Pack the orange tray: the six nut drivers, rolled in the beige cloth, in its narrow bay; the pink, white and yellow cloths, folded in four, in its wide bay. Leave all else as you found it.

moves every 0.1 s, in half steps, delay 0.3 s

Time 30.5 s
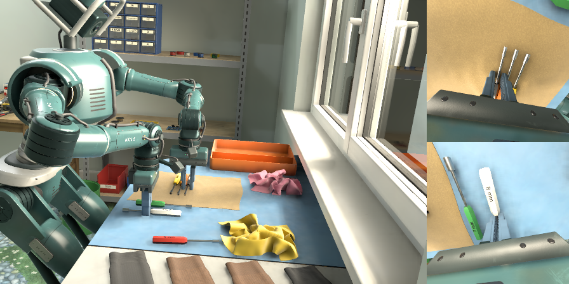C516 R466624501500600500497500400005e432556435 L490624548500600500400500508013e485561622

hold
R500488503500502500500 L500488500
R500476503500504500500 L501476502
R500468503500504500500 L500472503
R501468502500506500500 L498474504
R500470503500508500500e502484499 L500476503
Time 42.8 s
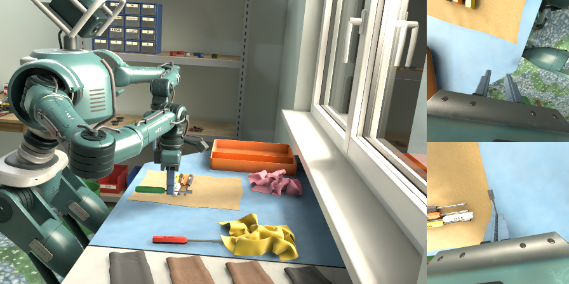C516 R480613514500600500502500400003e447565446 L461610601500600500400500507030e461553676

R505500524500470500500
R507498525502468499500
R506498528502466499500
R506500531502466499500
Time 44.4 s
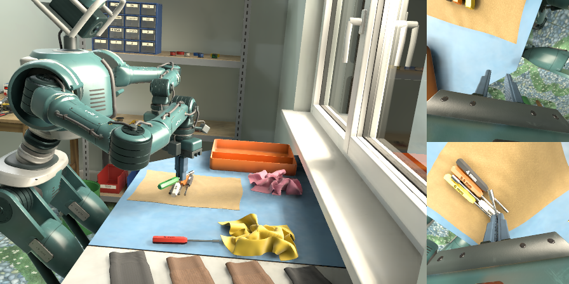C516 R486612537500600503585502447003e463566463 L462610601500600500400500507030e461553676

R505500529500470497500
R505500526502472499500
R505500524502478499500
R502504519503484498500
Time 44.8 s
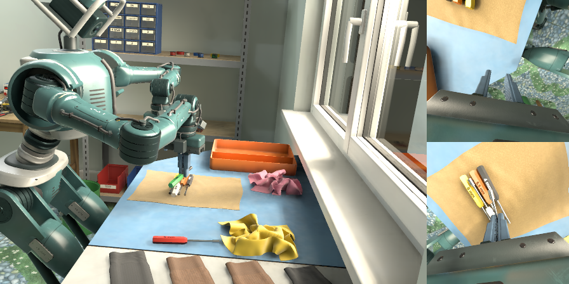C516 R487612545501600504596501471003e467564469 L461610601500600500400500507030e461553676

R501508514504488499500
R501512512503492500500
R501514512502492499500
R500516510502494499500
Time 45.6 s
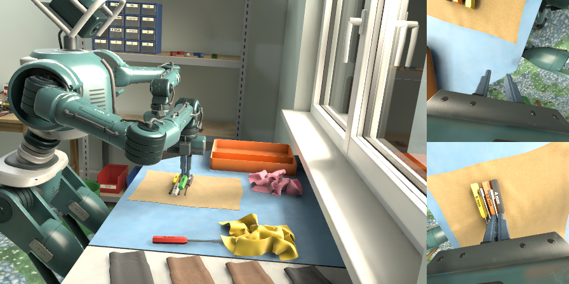C516 R488615551501600508600500491003e469566474 L461610601500600500400500507030e461553676

R500504500
R502510499
R502512499
R500512500
hold
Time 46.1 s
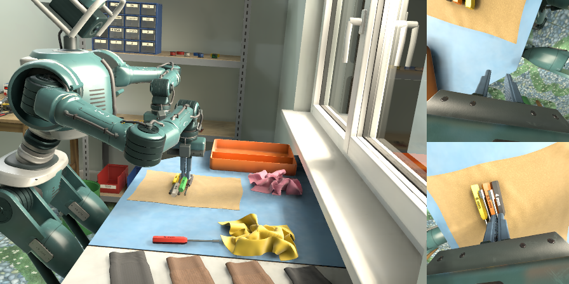C516 R488617552501600509600500492003e469567475 L461610601500600500400500507030e461553676

hold
hold
R500500500500498500510
hold
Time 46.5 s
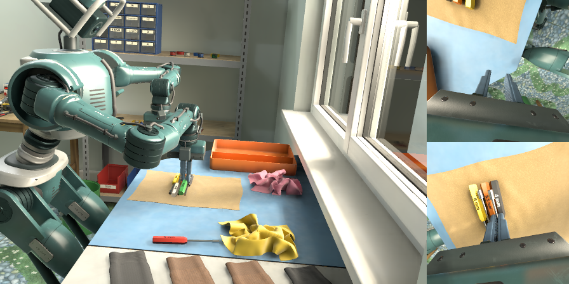C516 R488619552501600509600500492003e468569475 L461610601500600500400500507030e461553676

hold
hold
hold
hold
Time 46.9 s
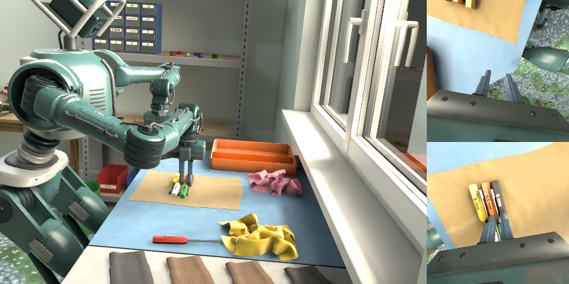C516 R488619552500600509600500493013e468569475 L461610601500600500400500507030e461553676

R499488498500502500500
R499478496498506501500
R499474496498506501500
R499474496498506501500
R500478493497508500500
R500486490498510501500
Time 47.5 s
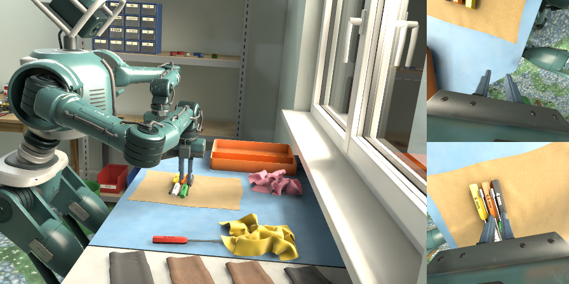C516 R488617552500600508600500491013e469567474 L461610601500600500400500507030e461553676

R501492482498514501500
R503496468498520501500
R506498455498524501500
R506500445498526501503
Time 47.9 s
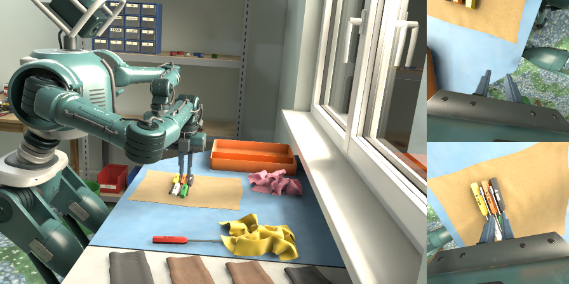C516 R488612550500600507599501485013e469565474 L461610601500600500400500507030e461553676

R507502437498530501500
R509502430498532501504
R509500426500534503500e463488445
R509500423498536504505
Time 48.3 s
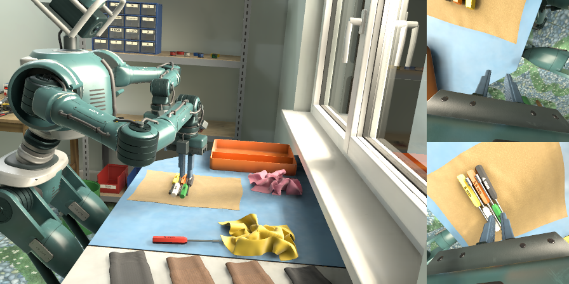C516 R489612541501600506595501468013e465565466 L462610601500600500400500507030e461553676

R511500422497534502500
R511500422498534501500
R511500422498536501500
R511500422498536501500
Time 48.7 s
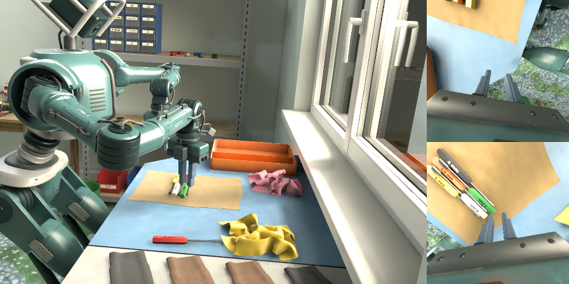C516 R490612527501600505585502447018e457563455 L461610601500600500400500507030e461553676

R512500420498534501503
R512500420498534501500
R511502422498534501500
R511502422497534500500
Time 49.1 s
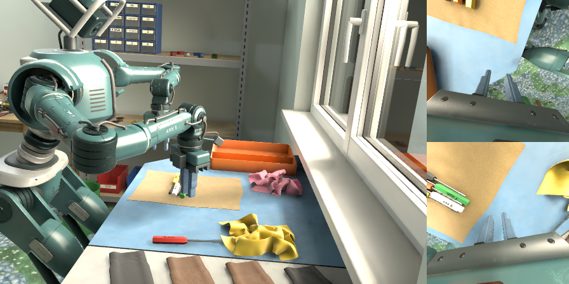C516 R493612507500600503565502424018e447562445 L462610601500600500400500507030e461553676

R511500422497534500500
R511500426498534501500
R509500433498532501503
R510500440498528501500
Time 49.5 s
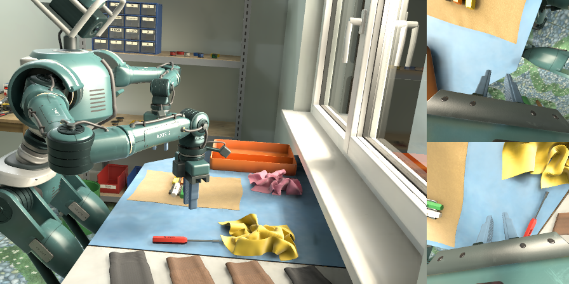C516 R495612489500600502543502410021e438561439 L462610601500600500400500507030e461553676

R507500450497522500500
R507502460499518498500e487490492
R505508474500514500500
R503512485500510500500
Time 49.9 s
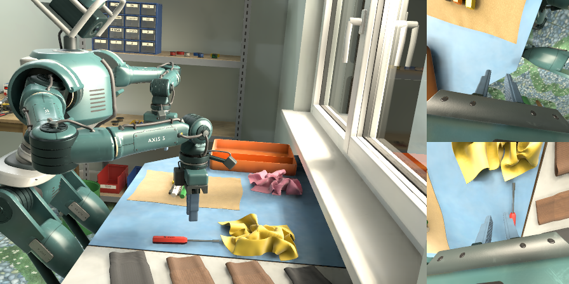C516 R497612474500600501520501402024e432559436 L461610601500600500400500507030e461553676

R504518489500508500500
R503520490500506500500
R501522492500504500500
R501520494500504500500
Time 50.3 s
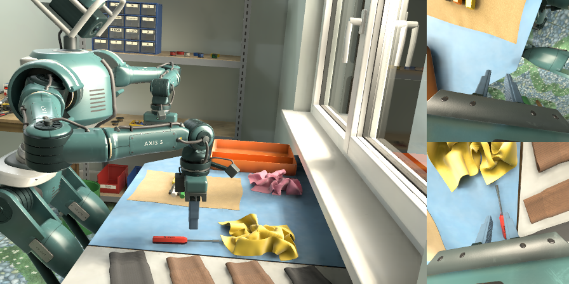C516 R498614468500600500509500400024e430559435 L462610601500600500400500507030e461553676

R502512496
R502504499
hold
hold
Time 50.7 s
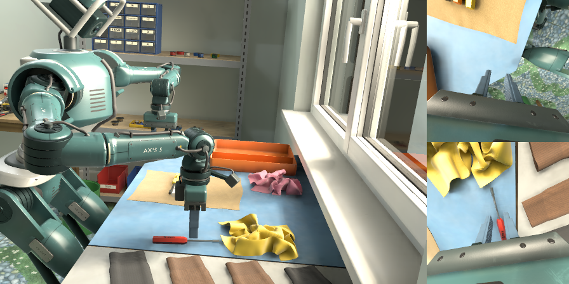C516 R499618466500600500505500400024e430560435 L461610601500600500400500507030e461553676

hold
R500506500
R500512500
R501516502
R501516502
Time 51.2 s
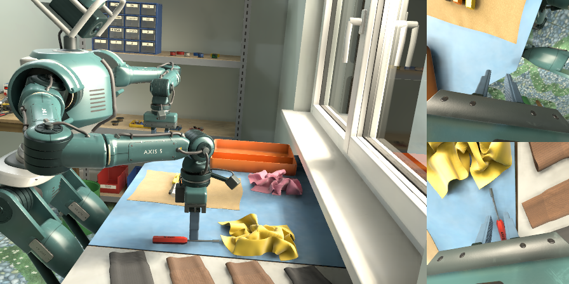C516 R499619466500600500504500400024e430560435 L461610601500600500400500507030e461553676

R501516502
R500514500
R500508500
hold
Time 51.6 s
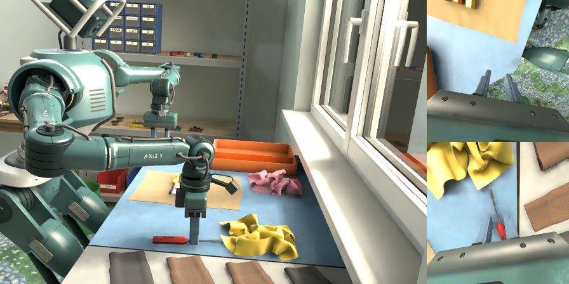C516 R499622466500600500504500400024e430561435 L461610601500600500400500507030e461553676

hold
R500500500500500500475
hold
hold
hold
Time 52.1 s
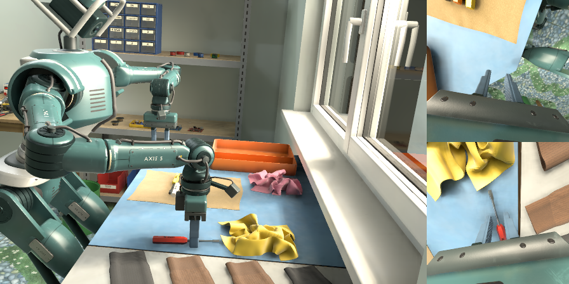C516 R499624466500600500505500400024e430562435 L461610601500600500400500507030e461553676

hold
hold
hold
hold
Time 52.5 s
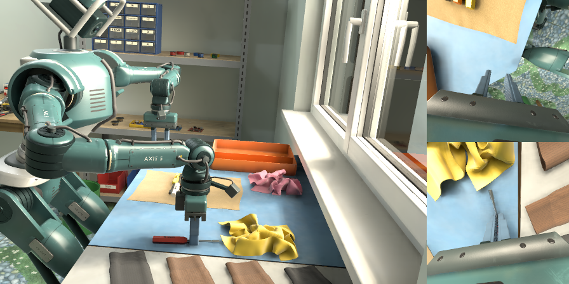C516 R499624466500600500505500400004e430562435 L461610601500600500400500507030e461553676

R497484502500498500500
R494466505
R493460508500496500500
R493462508500494500500
R493470508498492501500
R491476512498492501500
